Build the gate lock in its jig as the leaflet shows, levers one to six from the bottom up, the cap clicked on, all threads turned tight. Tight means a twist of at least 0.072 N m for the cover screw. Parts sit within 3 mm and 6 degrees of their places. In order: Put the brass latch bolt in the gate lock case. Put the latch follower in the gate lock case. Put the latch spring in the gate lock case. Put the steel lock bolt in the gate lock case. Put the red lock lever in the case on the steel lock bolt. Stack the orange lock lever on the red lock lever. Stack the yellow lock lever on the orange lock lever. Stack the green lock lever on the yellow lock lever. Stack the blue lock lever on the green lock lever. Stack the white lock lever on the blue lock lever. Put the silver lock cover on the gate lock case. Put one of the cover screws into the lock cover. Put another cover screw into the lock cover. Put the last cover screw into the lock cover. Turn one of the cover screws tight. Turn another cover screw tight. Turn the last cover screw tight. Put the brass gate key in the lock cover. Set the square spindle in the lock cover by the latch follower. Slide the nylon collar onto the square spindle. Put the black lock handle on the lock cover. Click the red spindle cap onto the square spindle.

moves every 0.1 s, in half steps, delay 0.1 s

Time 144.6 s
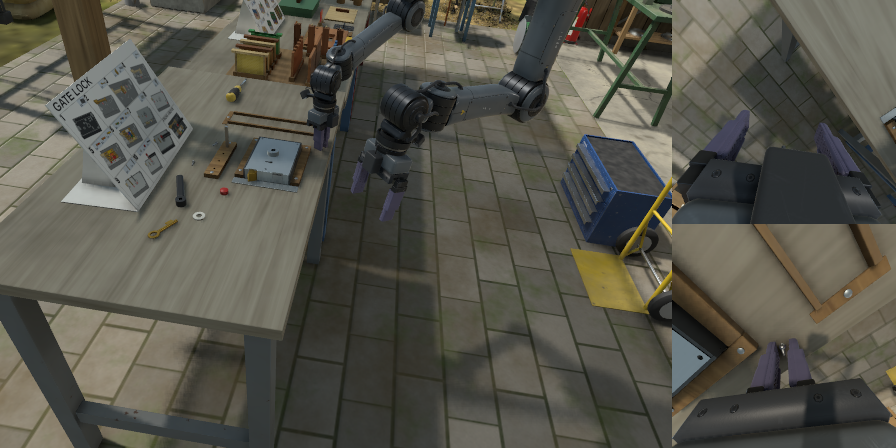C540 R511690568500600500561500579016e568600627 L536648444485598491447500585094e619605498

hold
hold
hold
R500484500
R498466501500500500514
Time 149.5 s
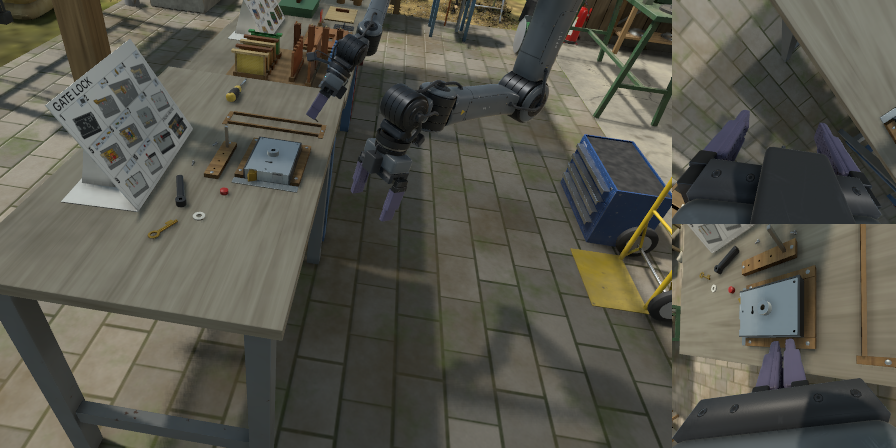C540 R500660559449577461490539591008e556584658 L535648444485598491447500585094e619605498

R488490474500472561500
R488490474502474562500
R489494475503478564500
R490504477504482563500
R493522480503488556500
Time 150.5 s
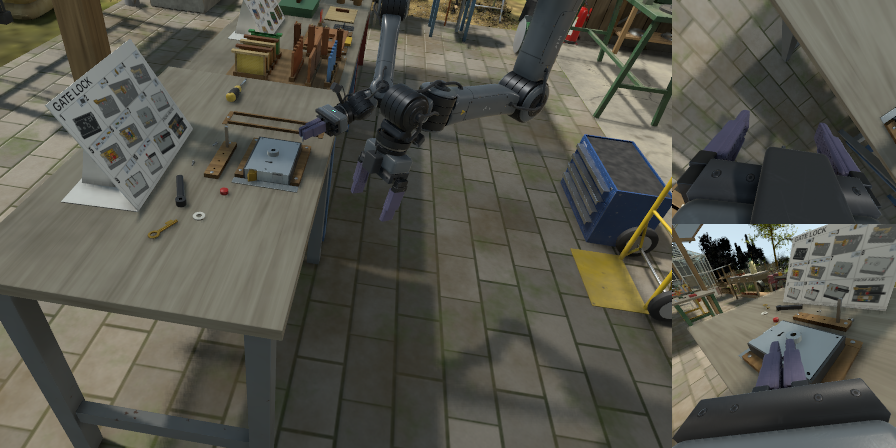C540 R496670549422518441440500580008e560598636 L536648444485598491447500585094e619605498

hold
hold
hold
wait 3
R491502511501500502500
R483504523
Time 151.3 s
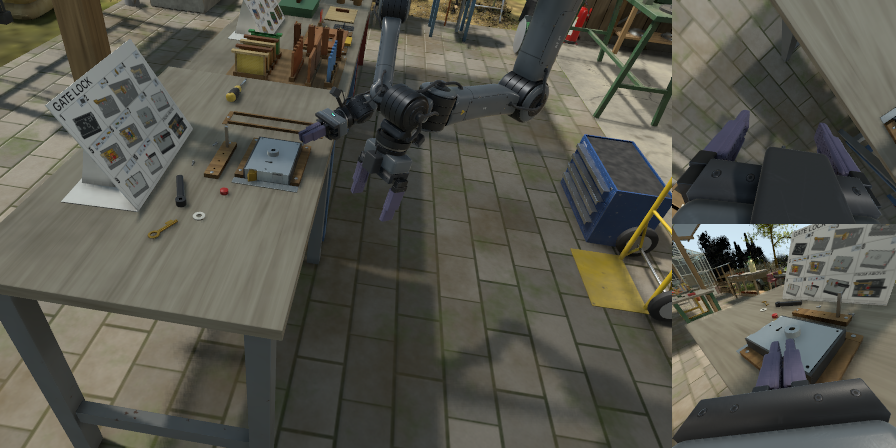C540 R496672549422519441440501580008e560598635 L535648444485598491447500585094e619605498

R480504528
R483504526
R489502515
hold
R500504500
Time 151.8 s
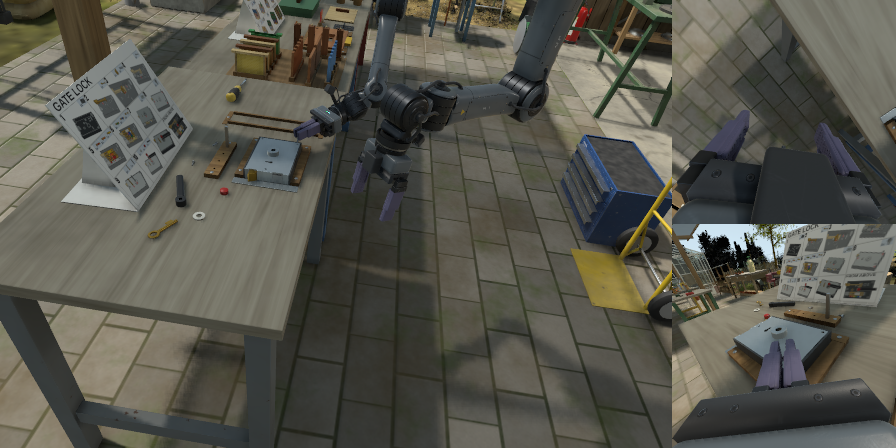C540 R491673555422519441440500580008e558597637 L535648444485598491447500585094e619605498

R502508499
R500510500
R500510500
hold
hold
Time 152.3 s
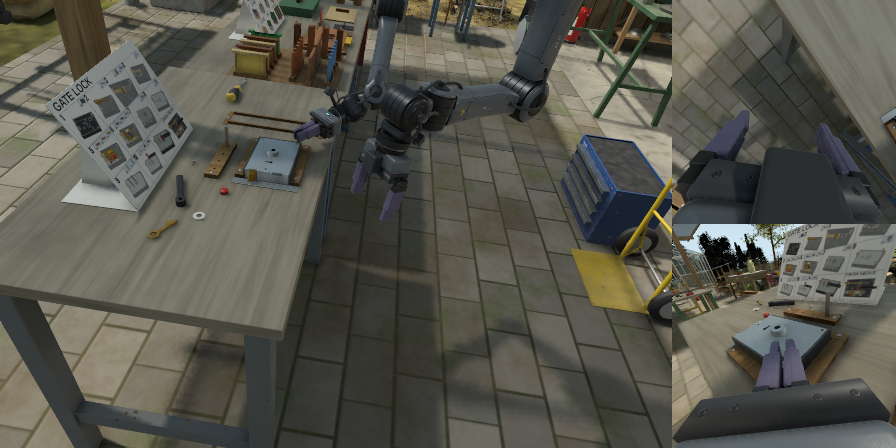C540 R491675555422518441440500580008e558598636 L535648444485598491447500585094e619605498

hold
R502502499
R503500497
R503502497
R502504499
R500504500
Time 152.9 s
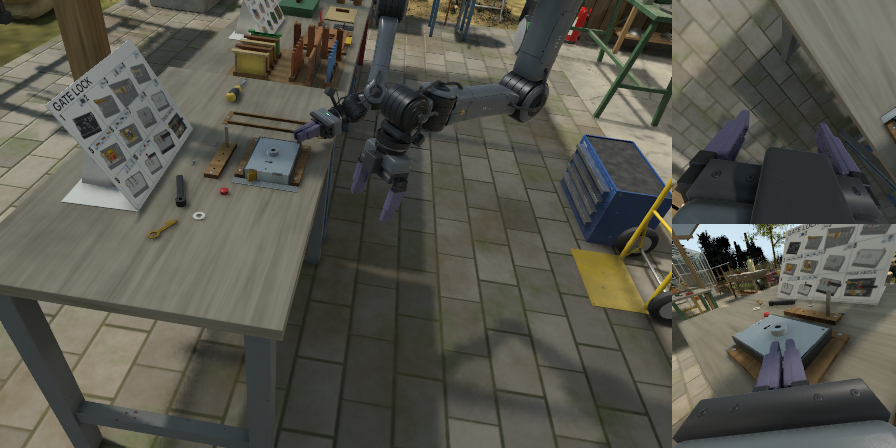C540 R492675555422519441440500580008e558598636 L536648444485598491447500585094e619605498

hold
hold
R500504500
R500508500
hold
hold
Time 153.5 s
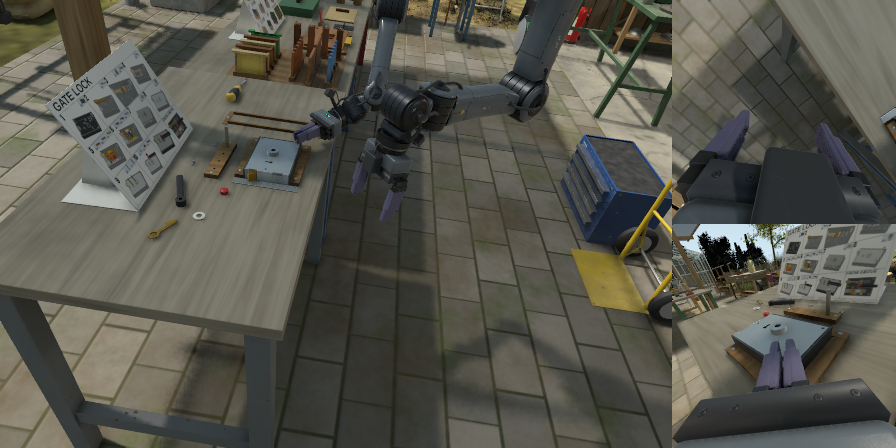C540 R491676555421518441440500580008e558599634 L535648444485598491447500585094e619605498

hold
R503500500
R503494500
R501496502
R500502500
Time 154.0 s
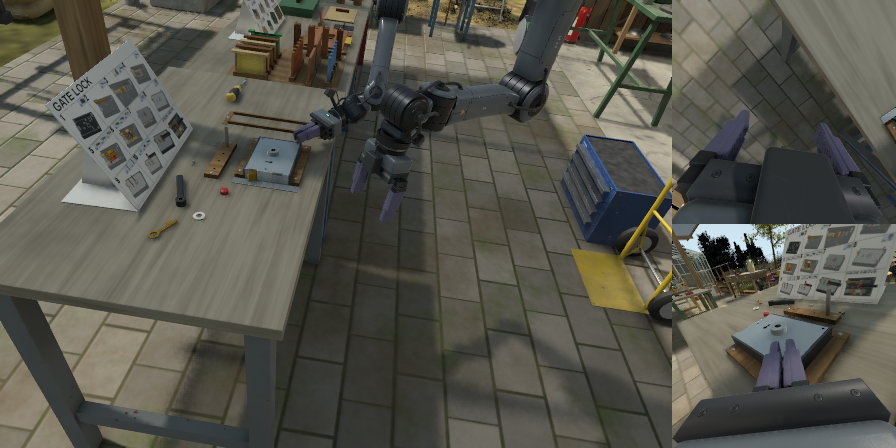C540 R492675555422519441440500580008e558598635 L535648444485598491447500585094e619605498

hold
hold
hold
R498504501
R500508500
R500506500
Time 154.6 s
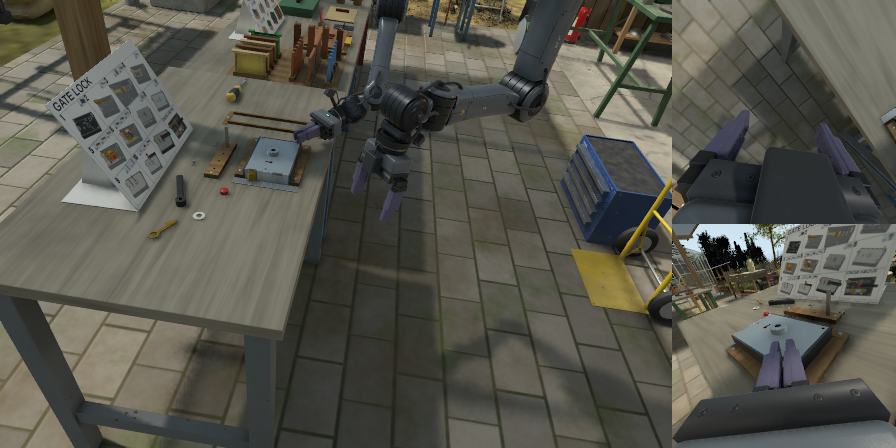C540 R491676555422519441440500580008e558598635 L535648444485598491447500585094e619605498

hold
hold
R501498502
R503494500
hold
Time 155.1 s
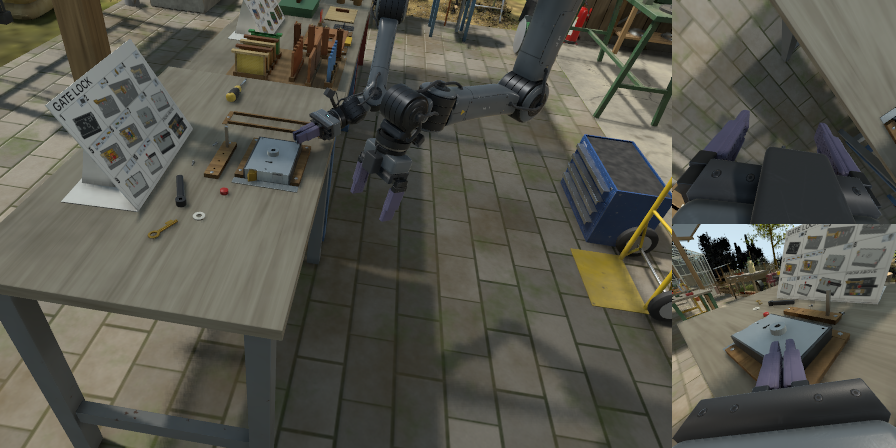C540 R491676555422518441440500580008e558598635 L535648444485598491447500585094e619605498

R503502503
hold
hold
hold
R501506502
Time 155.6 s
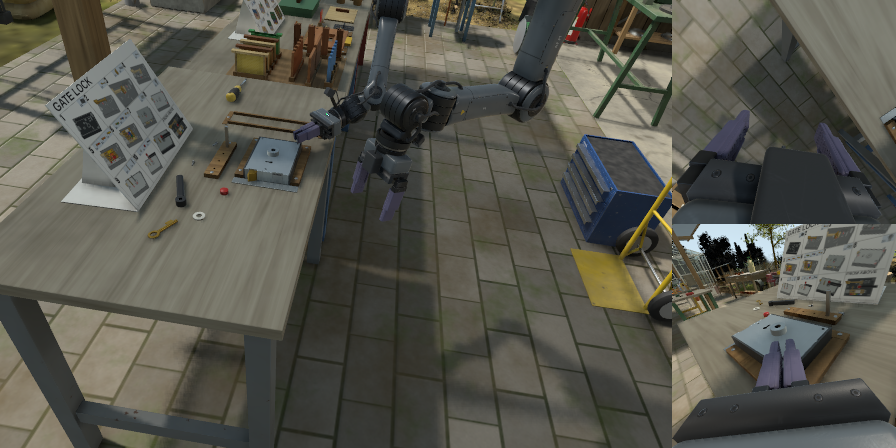C540 R491675555422518441440500580008e558598635 L535648444485598491447500585094e619605498

R501508502
R501506502
hold
hold
R501500502
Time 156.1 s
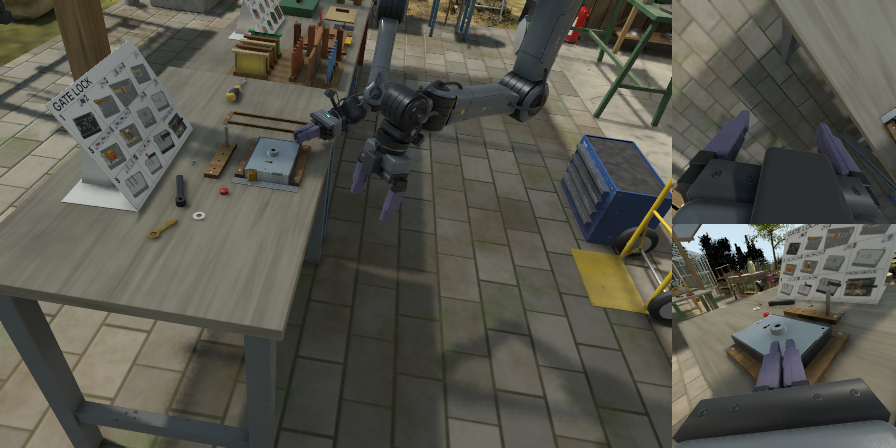C540 R491676555421518441440500580008e558599634 L535648444485598491447500585094e619605498

R503494500
hold
R502500499
R500502497
hold
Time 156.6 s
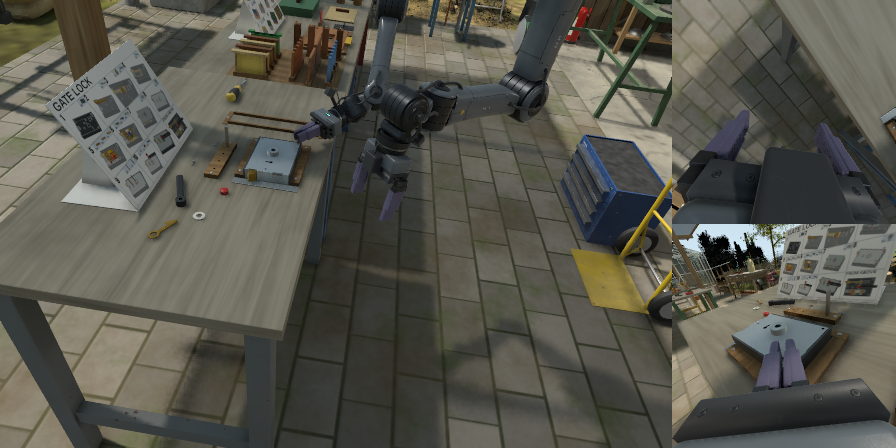C540 R492675555422519441440500580008e558598635 L535648444485598491447500585094e619605498

hold
hold
R500504500
R500508500
hold
hold
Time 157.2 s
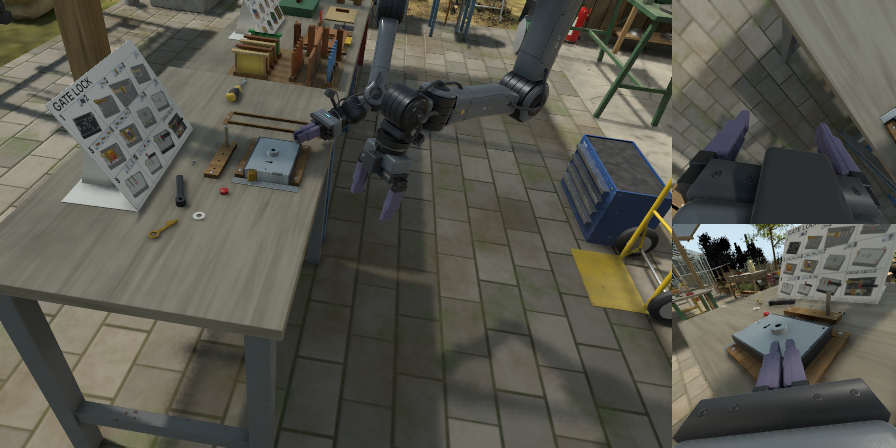C540 R492676554421518441440500580008e558599634 L535648444485598491447500585094e619605498

hold
R500498500
R501494502
hold
R498502501
hold
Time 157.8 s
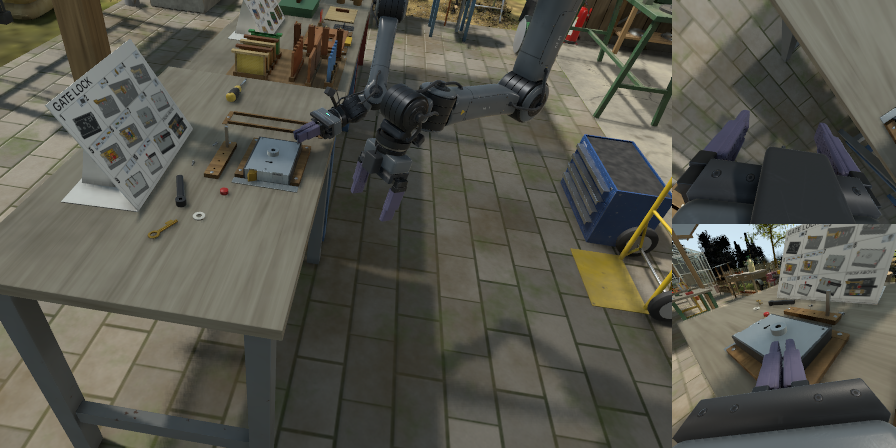C540 R492675555422519441440500580008e558598636 L535648444485598491447500585094e619605498

hold
hold
R500504500
R500508500
hold
hold
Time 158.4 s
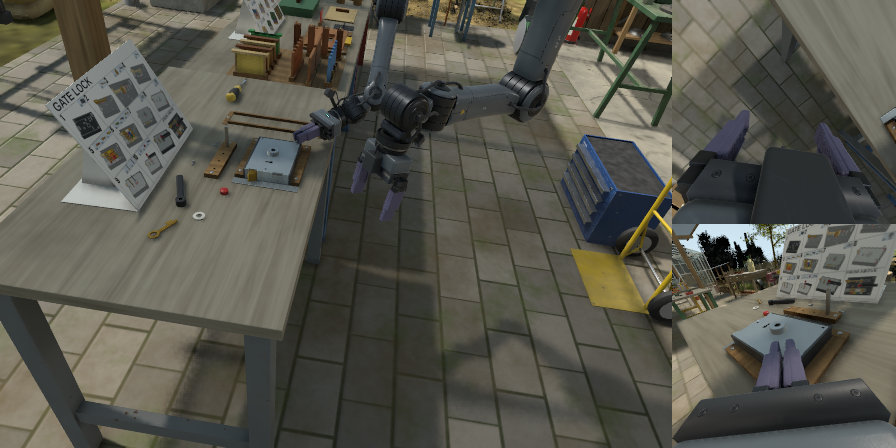C540 R491676555422519441440500580008e558599634 L535648444485598491447500585094e619605498

hold
R500502500
R500504500
R500504500
R500502500500500500512
hold
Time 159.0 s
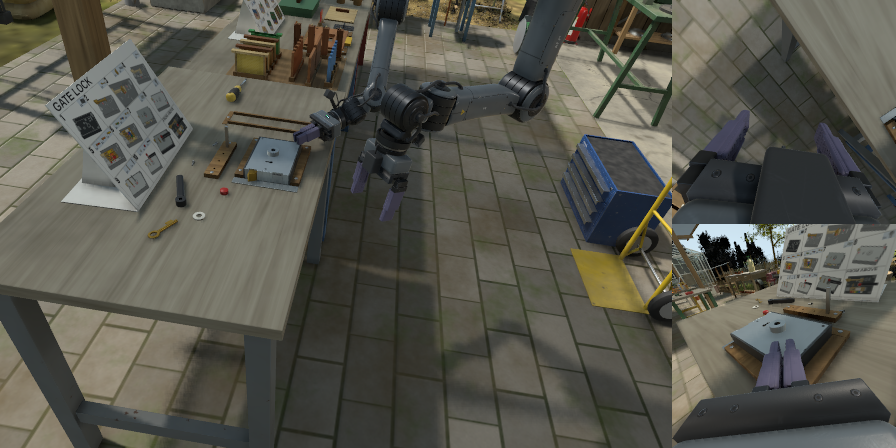C540 R491677555422519441440500580008e558599634 L535648444485598491447500585094e619605498

hold
hold
hold
hold
hold
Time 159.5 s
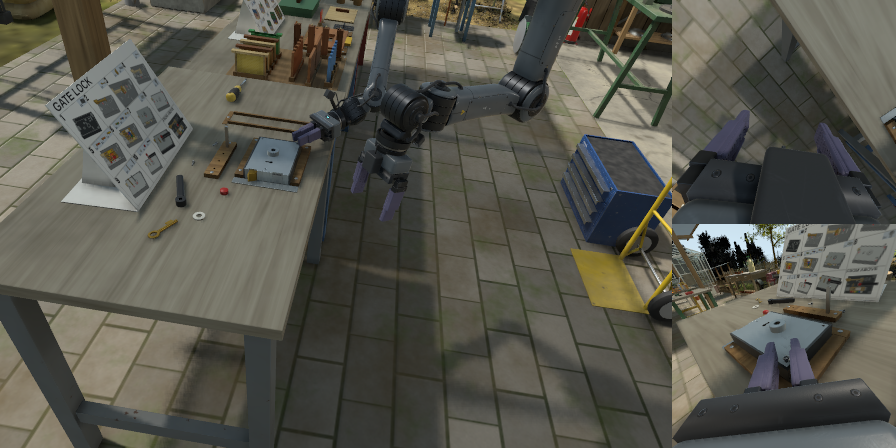C540 R491677555422519441440500580020e558599634 L536648444485598491447500585094e619605498

hold
R500482500
R500458500
R500434503
R496418501497502497510
R476422494492506478500
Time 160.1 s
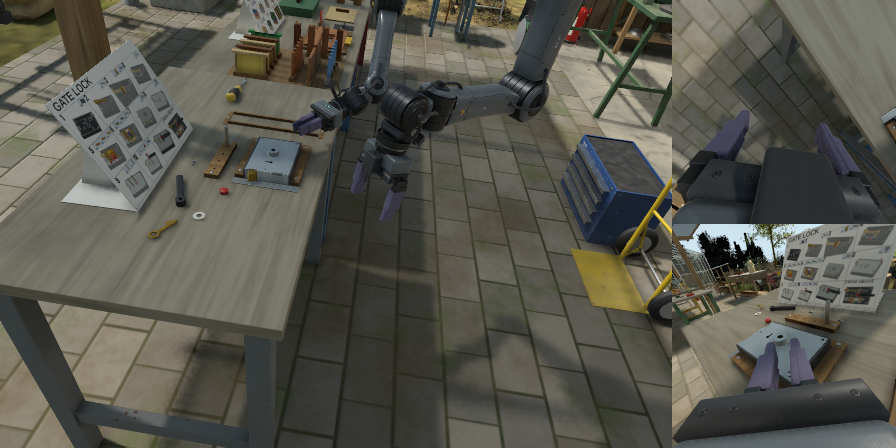C540 R491666555422519441440500580020e557596641 L536648444485598491447500585094e619605498

R456438486484508461500
R440460483479514449500
R436484482478520442500
R436496479479524439500
R435496480480526441500
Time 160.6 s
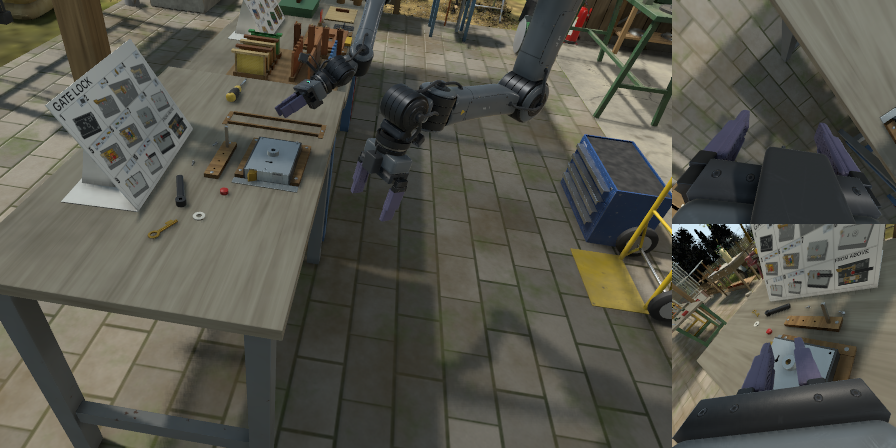C540 R478655551427543446459537584030e549589652 L536648444485598491447500585094e619605498

R435496483481530442500e469508480
R435496483484534442500e470516468
R437496483485536444500e469522455
R436496484488540447500e472528437
R437496483491544447500e475536413
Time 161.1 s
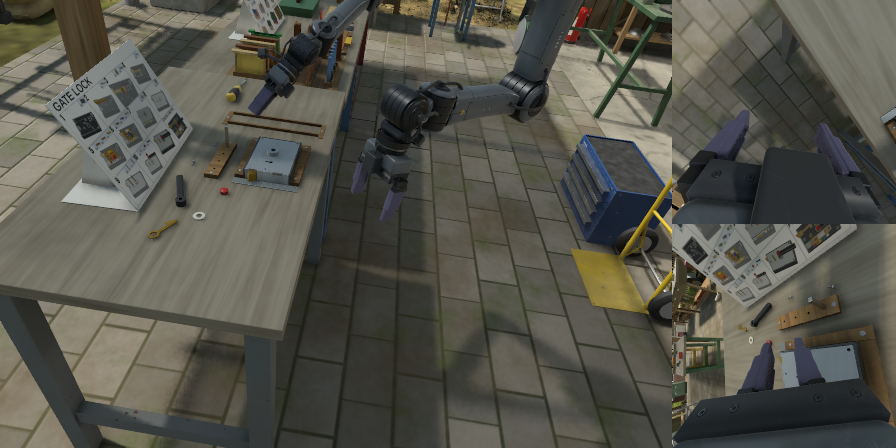C540 R460653546443570458513559580030e540592644 L535648444485598491447500585094e619605498

R439494482492546448500e476540388
R439494485495548451500e475534368
R439494485499550453500
R440494483500550455500
R440492483503552458500
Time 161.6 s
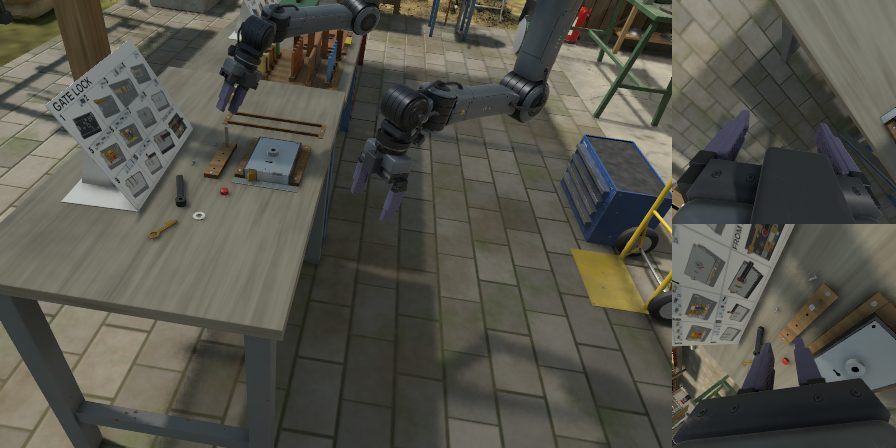C540 R442652542465590475570543557030e532601613 L536648444485598491447500585094e619605498

R440492483507554459500
R440490483511556464500
R443488486514554467500
R448490487515550471500
R460492490511540479500
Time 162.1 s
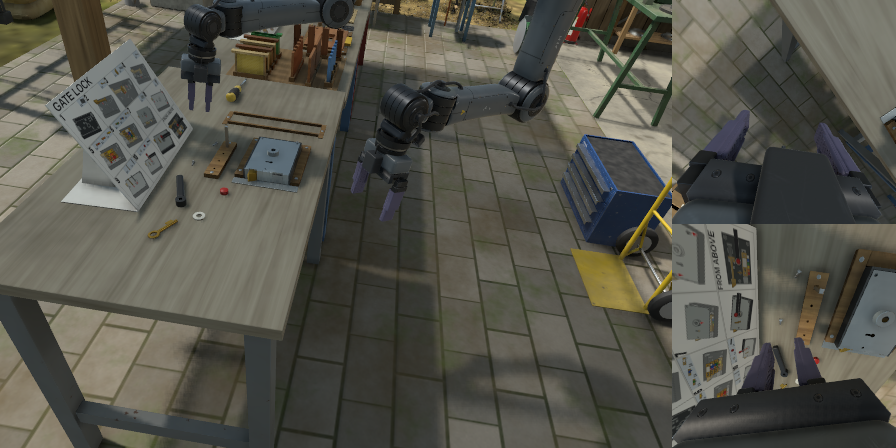C540 R426649537492599493599509513030e511590585 L536648444485598491447500585094e619605498

R472494495509528486500
R487500501
hold
R501502502500500500500
R500500500
